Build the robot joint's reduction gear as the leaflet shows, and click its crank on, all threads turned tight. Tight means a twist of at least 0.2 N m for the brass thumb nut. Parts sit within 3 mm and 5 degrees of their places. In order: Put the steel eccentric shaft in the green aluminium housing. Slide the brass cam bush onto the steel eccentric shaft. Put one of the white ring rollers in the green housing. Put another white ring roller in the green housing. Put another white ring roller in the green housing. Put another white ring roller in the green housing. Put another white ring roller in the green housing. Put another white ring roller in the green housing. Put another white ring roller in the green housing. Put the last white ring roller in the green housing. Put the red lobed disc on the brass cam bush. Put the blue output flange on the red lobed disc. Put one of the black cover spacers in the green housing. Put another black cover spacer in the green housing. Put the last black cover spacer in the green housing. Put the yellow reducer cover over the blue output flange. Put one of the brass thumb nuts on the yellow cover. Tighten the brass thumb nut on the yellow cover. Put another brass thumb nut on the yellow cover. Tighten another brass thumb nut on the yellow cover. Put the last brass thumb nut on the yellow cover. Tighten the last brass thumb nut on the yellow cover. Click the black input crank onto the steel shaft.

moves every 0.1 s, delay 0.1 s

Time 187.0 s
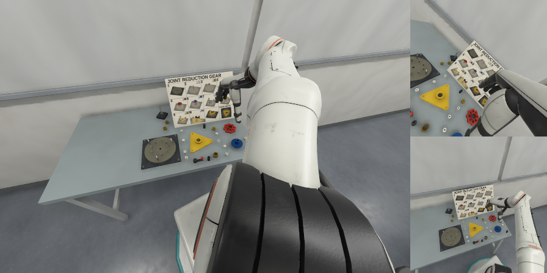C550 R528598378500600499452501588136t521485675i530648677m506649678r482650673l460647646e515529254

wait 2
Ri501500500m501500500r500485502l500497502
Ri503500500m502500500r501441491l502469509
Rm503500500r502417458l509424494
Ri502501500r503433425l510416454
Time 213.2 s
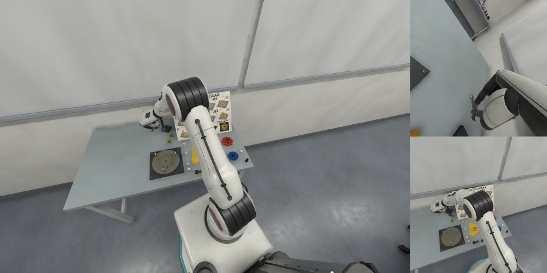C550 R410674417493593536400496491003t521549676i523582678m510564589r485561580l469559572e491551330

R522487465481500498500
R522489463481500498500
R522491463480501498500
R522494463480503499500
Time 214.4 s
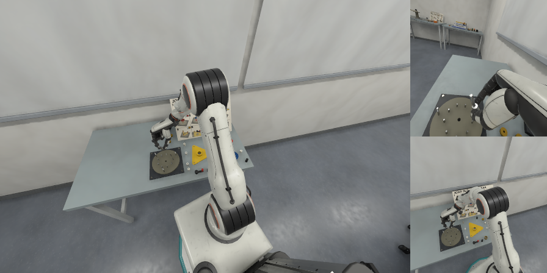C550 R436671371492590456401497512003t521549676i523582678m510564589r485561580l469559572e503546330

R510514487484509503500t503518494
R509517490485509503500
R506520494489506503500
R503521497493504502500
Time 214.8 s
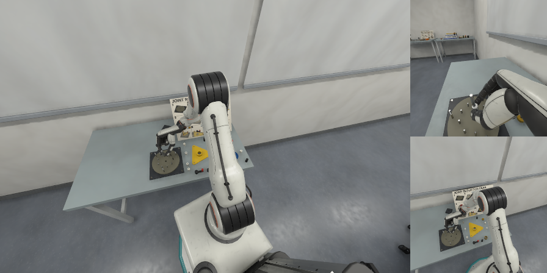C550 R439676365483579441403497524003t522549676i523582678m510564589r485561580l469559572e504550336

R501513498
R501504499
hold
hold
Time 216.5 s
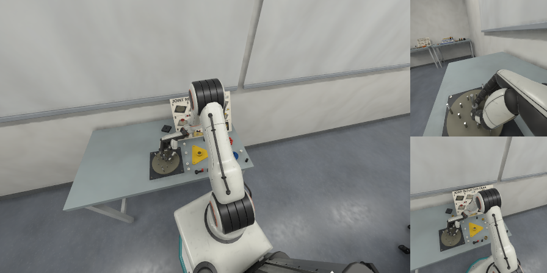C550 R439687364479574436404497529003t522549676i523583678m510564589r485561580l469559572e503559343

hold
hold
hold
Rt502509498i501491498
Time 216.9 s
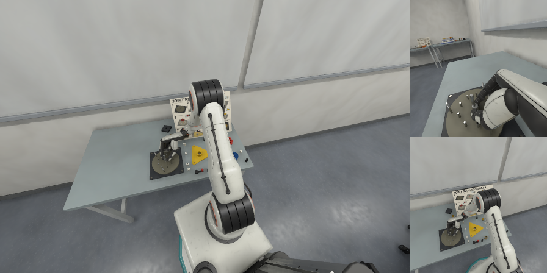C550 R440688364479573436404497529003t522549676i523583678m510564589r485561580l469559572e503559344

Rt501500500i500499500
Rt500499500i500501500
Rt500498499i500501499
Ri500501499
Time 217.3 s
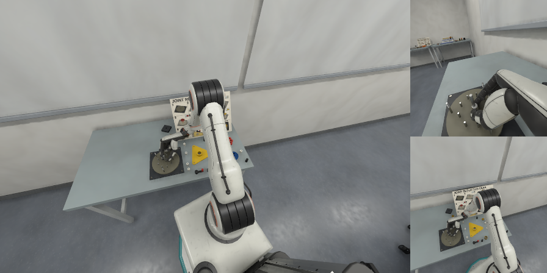C550 R440688364479574436404497529006t522547676i523585678m510564589r485561580l469559572e503559344

Rt500498500i500502500
Rt500495501i499507500m500497504r500497504l501498504
Rm500499505r501496505l500498504
Ri499504500m499499510r500498509l501497508
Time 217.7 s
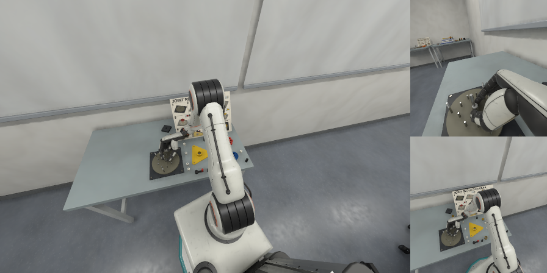C550 R440688364479574436404497529011t522544676i523590678m510562592r485559582l469558575e503559344

Rt500498500i499501500r500499507l501499505
R500497499504499499500t499498500m500500504r500500506l501500504
R499493497511497497500m500500503l501500502
R498492495515495496500m500500503r500500503l501499503
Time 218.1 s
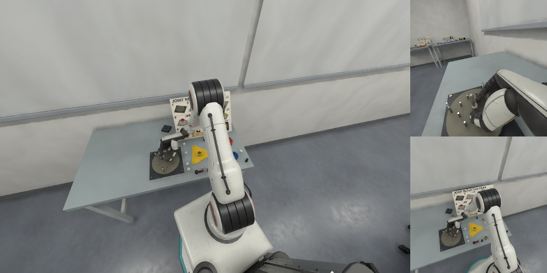C550 R439687364480576439404497528015t522541676i522592678m509562600r486557591l469556581e503556341

R498493495516491497500m500500503l500500502
R498495497514488498500m500500503l500500502
R498496497512487498500m500500503r500500501
R499496497511486499500
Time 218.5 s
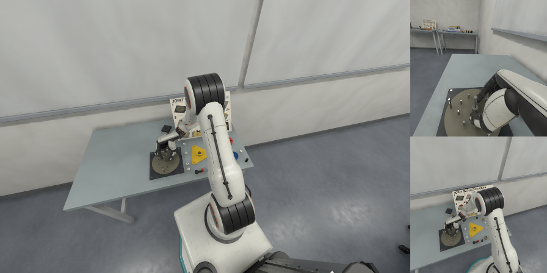C550 R439686364491589455401496513015t521541676i522592678m509562604r486557593l469556584e501550334

R499497497510485500500
R499498497509484500500
R499499497508483500500
R500500497506483501500
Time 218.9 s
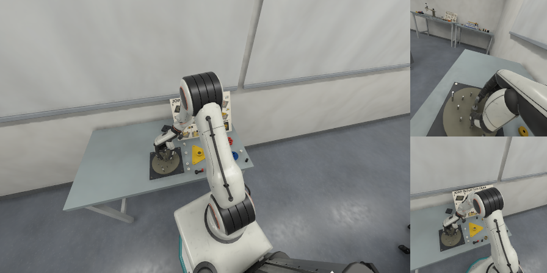C550 R439685363500595468401497489015t521541676i522592678m509562605r486557594l470556584e499549331

R500501498505482501500
R500502498504482501500
R500502498503482502500
R500502498502486501500
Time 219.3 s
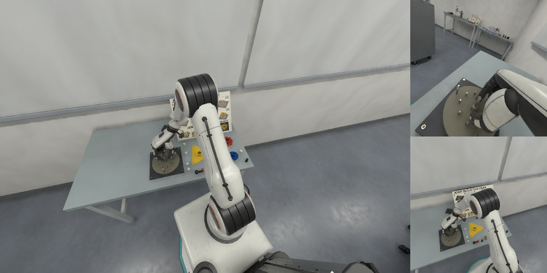C550 R439686363506597475406497465015t521541676i522592678m509562605r486557594l470556584e496550332

R500501499
R501500499500499500500
hold
hold
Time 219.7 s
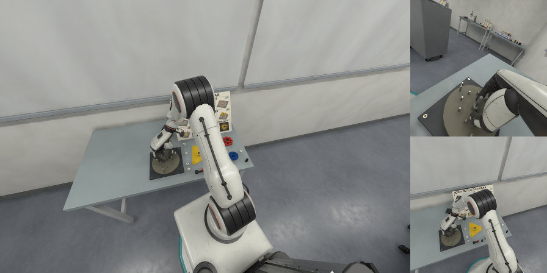C550 R439687363508597478412496453015t521541676i522592678m509562605r486557594l470556584e494552333

R500499499t500504500i500496500
R499499499500500501500
Rt500504500i500496500
R501499499t500503500i500496500
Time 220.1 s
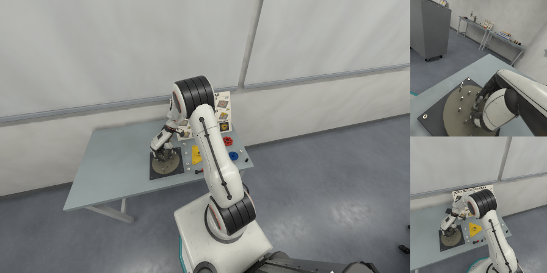C550 R438687363507597478412496453010t521544676i522589678m509562605r486557594l470556584e494552333

Rt500503500i500496500
Rt500503500i500496500
Rt500503500i501495500
R501499499500501500500t500499500i500499500
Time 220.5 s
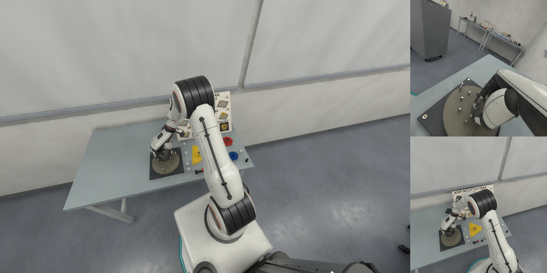C550 R438687363507597478412496454005t521547676i522585678m509562605r486557594l470556584e494552333

R501499499500507500500t500504499i500496499m500500499r500500499l501500499
R502500500500514500500t501509497i501491497m500500496r500500496l501500496
R503499500500517500500t501513496i502489496m500499495
R503499500500517500500m500500495r500500496l501501496
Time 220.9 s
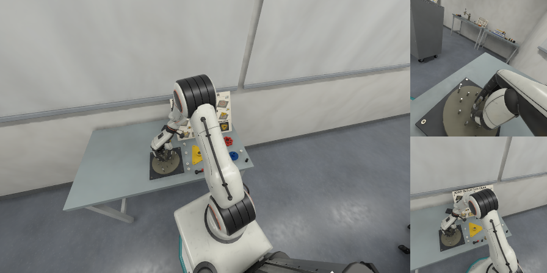C550 R439687363504597477406496466003t521548676i522583678m509562602r486557591l470556582e497549331

R502499499500517501500i502489496m500500495r500500496l501501496
R502499499500517501500m500500496r500500496
R503498499501517500500m500500496r500501496l500501497
R502498499501517500500m500500496r500501496l500501497
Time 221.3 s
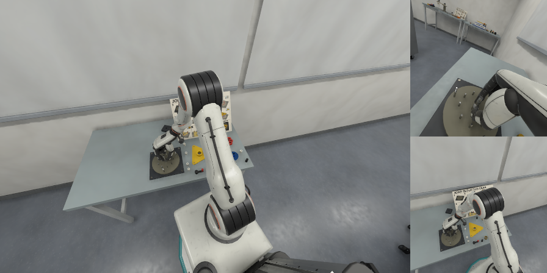C550 R439687363498597476401495489003t521548676i523583678m509562597r486557587l470557578e500546329

R502499499500517500500m500500496r500501496l500501497
R502499499500517500500t502511497m500500496r499501496l500501497
R502499499501517500500
R502499498501516500500m500501497r499502498l500501498
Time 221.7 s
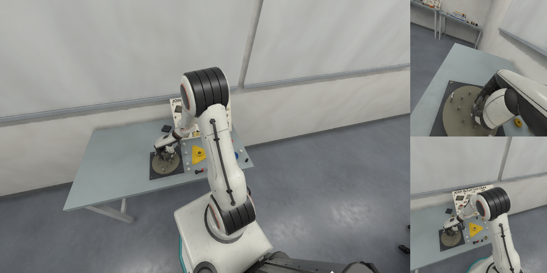C550 R439687363492597478402496518003t521548676i523583678m510562592r486558581l469559573e503541322

R502499498500510500500
hold
Rm499501499r500502499
hold
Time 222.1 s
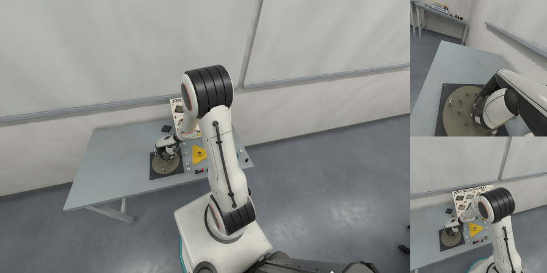C550 R439687363489597479405496530004t521548676i523583678m509564589r486561580l469559572e503540321

Rt501509498i501492498
Rt500503499i500497499m501500500r500499500
Rt500499500i500501500m501499501
hold
Rt500498500i500501500
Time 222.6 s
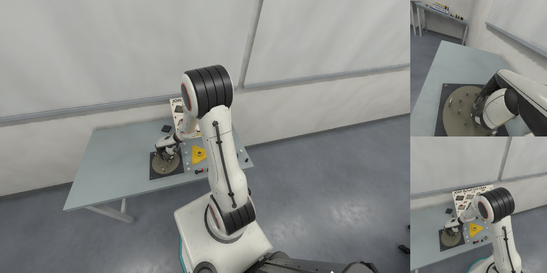C550 R439687363489597479405496530006t521547676i522584678m510564589r486560580l469559572e503540321

hold
R501498500i500501500
R501491500t501501500
R501482499r500500501l500500501
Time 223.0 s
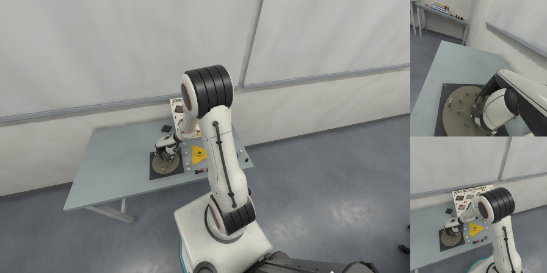C550 R439686363489597479405496530008t521545676i523586678m510563590r486560580l469559572e504539320

R501475499t500499500i499502500m499499507r500497504l500499504
R500472499m499499506r500498509l501496506
R500469500m499499511r500499506l501499506
R500468499i500501500r500500504l500499503
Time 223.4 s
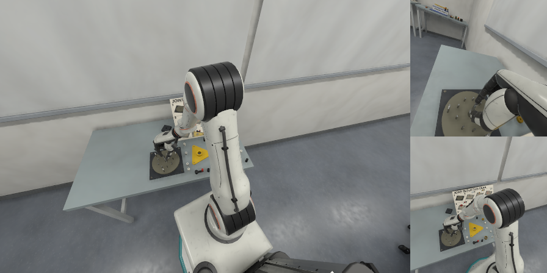C550 R439676363489597479405496530009t521545676i522588678m509562595r486558586l469556577e506535314

R501479499m500500507r500500503l500500502
Rl500500502
Rm500501503r500500503l501500502
Rr500500503l501500502
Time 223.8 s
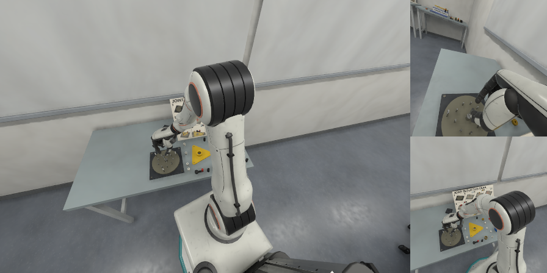C550 R439669363489597479405496530009t521545676i522589678m509561604r486558590l469557581e509532308

R501499500r500500503l501500502
Rl500500502
Rt500498501i499503501m500500501
Rt499486503i500517503m499499515l500500501
Rt499465503i503535503m497520548
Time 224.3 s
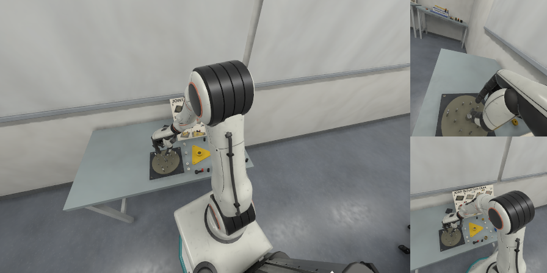C550 R439669363489597479405496530013t521543677i522592679m509562607r486558593l469556583e509532308

Rt500453500i508546499m496561565l501499501
Rt501457496i507535497m498579550
Rt501474495i508522496m503554519
Rm504528501
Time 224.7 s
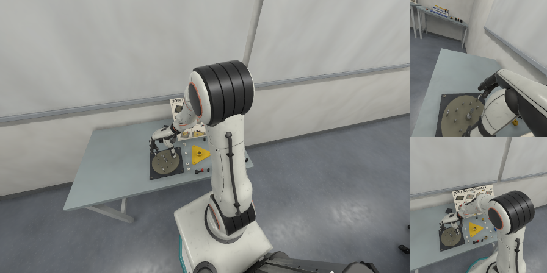C550 R439669363489597479405496530132t521488676i530645678m506637679r486558593l470556584e509532308

Ri503504499m503513499
Rt500499500
hold
R501499499500499500500t500510502i500497501m500496501
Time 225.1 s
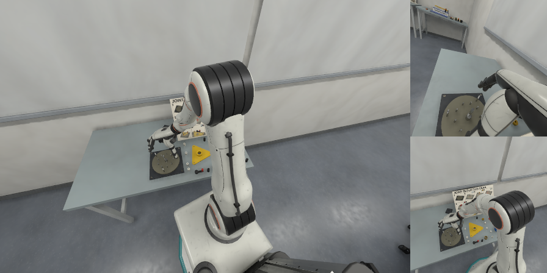C550 R439669363489597479405496530136t521484675i533647677m509649678r486558593l470555584e509532308

R504498499501493500500t500515502i500492501m500490501
R508498499502486500500t500515501i500488500m500488500
R514498498502483500500t500511500m500489500
R518499497502483499500t500510500m500489500
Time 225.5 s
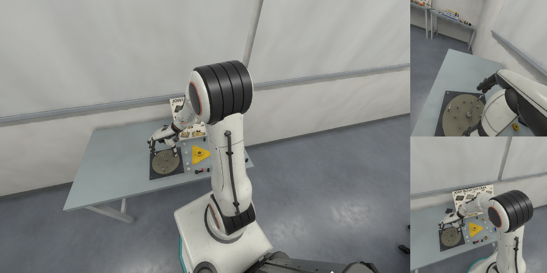C550 R443668362493598480401495513112t521502677i533634679m509636678r486558593l470555584e509533310

R522499497502483499500t500511500i501495499m500488500
R524500497502483500500t500512500i500489500m500488500
R526500497501483500500t500510500i500487500m500488500
R527501496501482500500t500509500i500487500m500488500
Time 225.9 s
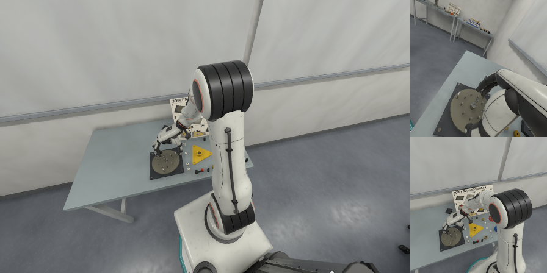C550 R451668361497598482401495490088t521514677i533626678m509622678r486558593l470555584e510534312

R528501496502482500500t500508500i500488500m500488500
R530502495502482500500t500508500i500488500m500488500
R530502495501483499500t500508500i500488500m500487500
R530502496501483499500t500509500i500488500m500487500
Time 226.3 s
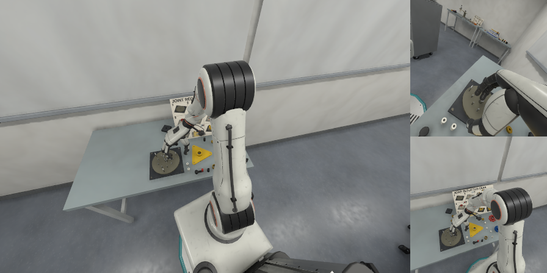C550 R464669360500599485407495464062t521525677i534609678m509606678r486558593l470555584e512535315

R530502496501483500500t500510500i500488500m500494500
R531503495501483500500t500504500i500495500m500496500
R532503495502483500500t500504500i500496500
R531503495502483500500t500502499i500499500m500497499
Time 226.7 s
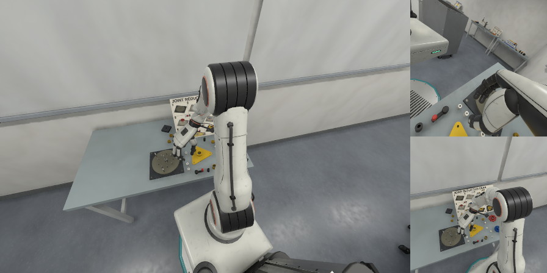C550 R477670359502599488419495441042t521534677i534597678m509597678r486558593l470555584e514536317

R531504495501482500500t500507498i500496499m500497498r500500498l500500498
R531505496501482500500t500502500i500499500m500501500r500499500l500500501
R530505496501483501500m500502501l500500501
R530505496501483501500r500500501
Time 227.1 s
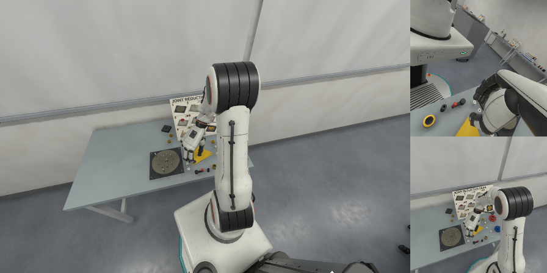C550 R492672357502600492440495420036t521538677i534595678m509596678r486557593l470555584e517537320

R529506496501483501500
R527507496501483500500
R527507496501482500500
R525508496501482501500
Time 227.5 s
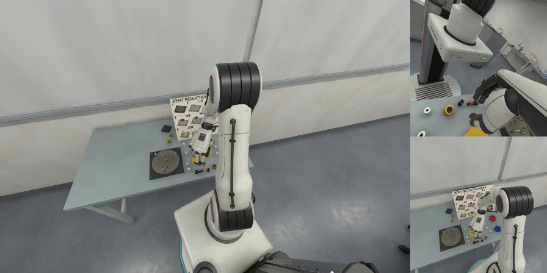C550 R504675356502600494462495407037t521537677i534595678m509596678r486557594l470555585e518538322

R523510496501483501500
R520511497501483501500
R516513498501483501500
R511514498501484501500
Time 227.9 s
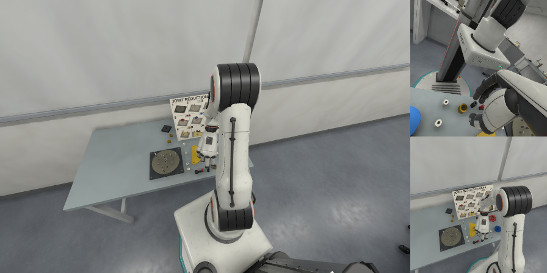C550 R512680355499600495487495401037t521537677i534595678m509596678r486557594l470555585e518539324

R506509498500489500500
hold
hold
hold
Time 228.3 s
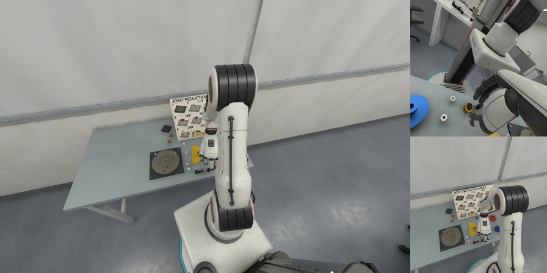C550 R514682354500600495497495400037t521537677i534595678m509596678r486557594l470556585e518540326

hold
hold
R500500499
R499501499
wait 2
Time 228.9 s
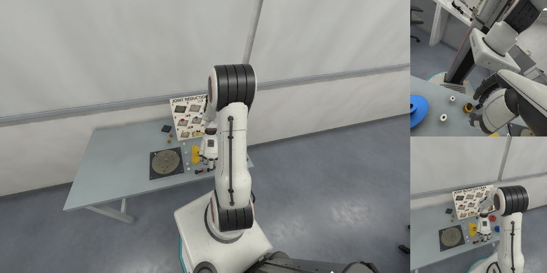C550 R514683354500600495497495400037t521537677i534595678m509596678r486557594l470556585e517540326

hold
R503506498501500500500
R506513496
R506515495
R505513496501500500500
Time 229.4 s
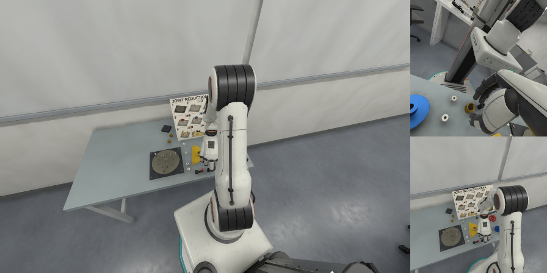C550 R515687353500600495497495400037t521537677i534595678m509596678r486557594l470556585e518542328

R503511498
R501508499
R501504499
R501501499
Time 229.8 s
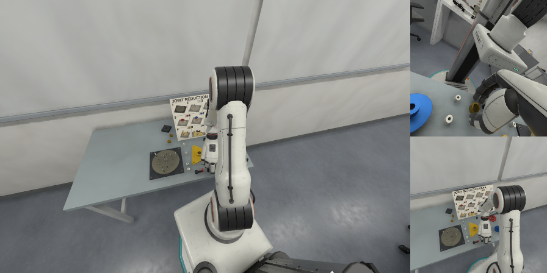C550 R516691353500600496497496400037t521537677i534595678m509596678r486557594l470556585e518543330

hold
hold
Rt500506500i500495500m500495500
hold
Rt500506500i500495500m500494500
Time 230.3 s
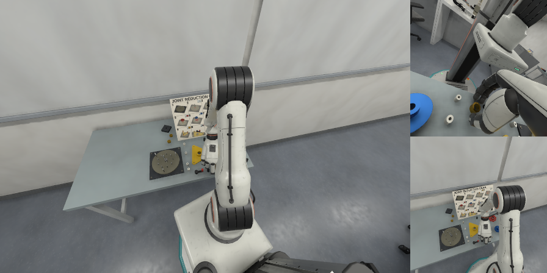C550 R516691353500600496497496400031t521541677i534592678m509593678r486557594l470556585e518543330

Rt500505500i500495500m500494500
Rt500505500i500495500m500494500
Rt500501500i500495500m500494500
Rt500503499i500499499m500499499
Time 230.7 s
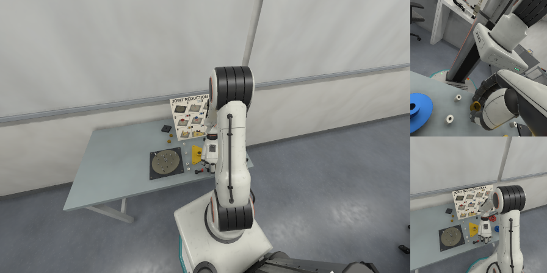C550 R516691353500600496497496400021t521545677i534587678m509587679r486557594l470556585e518543330

Rt501507498i499498499m500498498r500500498l501500498
Rt501512497i499497499m499497498r500500496l501501496
Rt501511497i499495499r500500496
R500494500m500495498r500500496l501501496
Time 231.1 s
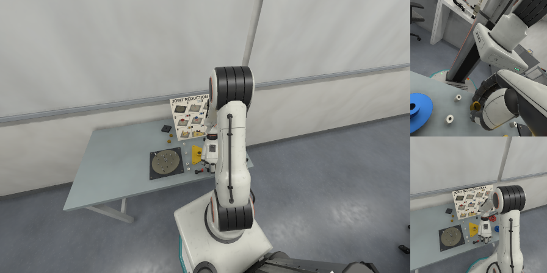C550 R516691353500600496497496400019t522546677i534587678m509587678r486557591l470556582e518543330

R499486500i499494498r500500496l501501497
R496475500500501501500r500500496l500501497
R490466500500502501500r500501496l500500497
R482462501500502500500r499501496l500501497
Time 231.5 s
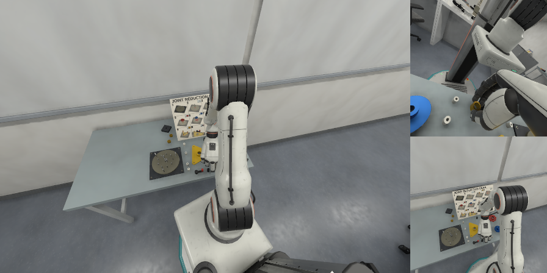C550 R515686353499600496497496400019t521546676i534587678m509586678r486557586l470557578e518540326

R472464502499502500500
R463469504499503500500r499501497l500501497
R458475506
R455481505499502501500r500502498l500501498
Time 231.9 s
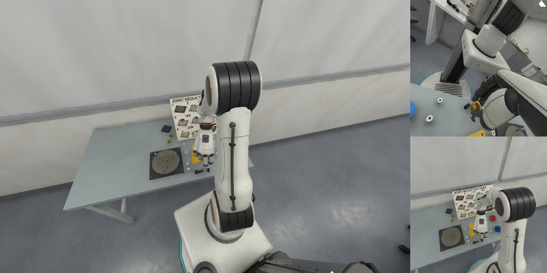C550 R504670354500600497493497400019t521546676i534587678m509586678r486558582l469559574e515535316

R452485506499503501500
R452490506500503501500
R451493506500503501500r499502499
R451495505500503501500
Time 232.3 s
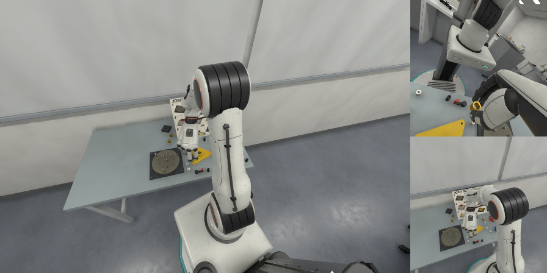C550 R482663357500600497489497401019t521546676i534587678m509586678r486560580l469560573e508537317

R451497506500503501500
R450499506500503502500
R451502505500503502500
R452504505500503502500
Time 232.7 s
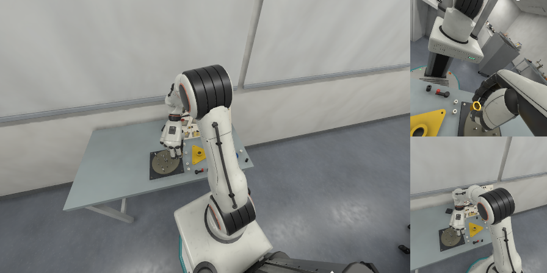C550 R463662359501600496486497401019t521546676i534587678m509586678r485561580l469560573e501540320

R454507505500503501500
R461509505500503501500
R469513503500503502500
R481511502
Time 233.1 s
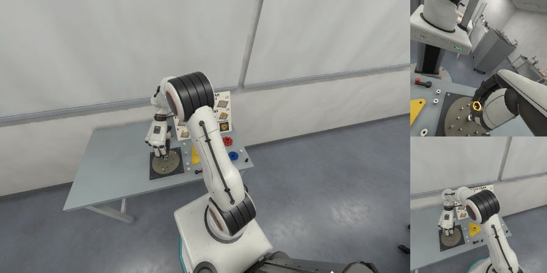C550 R444665361501600496482496402019t521546676i534587678m509586678r485561580l469560573e492546325

R492505500
R499500500501501501500
hold
hold
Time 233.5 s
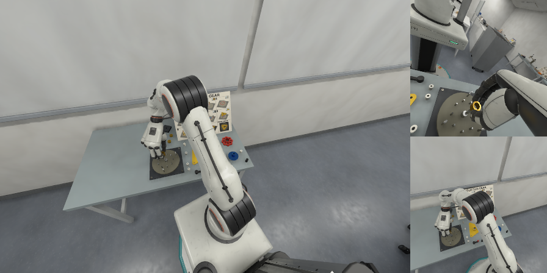C550 R439668362500600496480496402019t521546676i534587678m509586678r485561580l469560573e490549326

R501500500500500501500
R501501500
R501507500
R501513500
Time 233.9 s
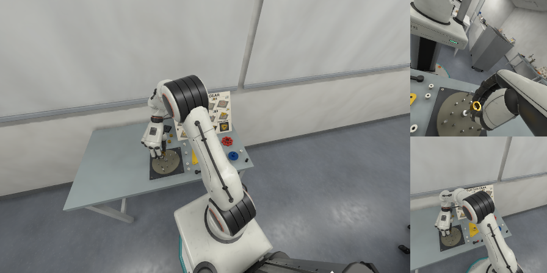C550 R439669362499600496480496402019t521546676i534587678m509586678r485561580l469560573e490549327

R500519500
R501521499
R502519499
R502516500
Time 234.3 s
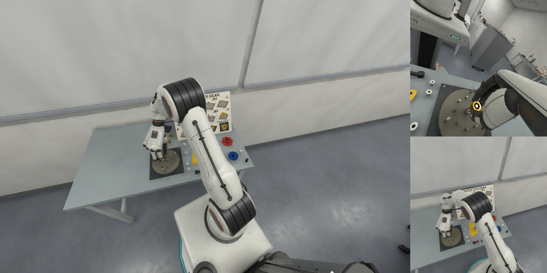C550 R438677362499600496480496402019t521546676i534587678m509586678r485561580l469560573e488552329

R502511500501500501500
R501508499
R501503499
hold
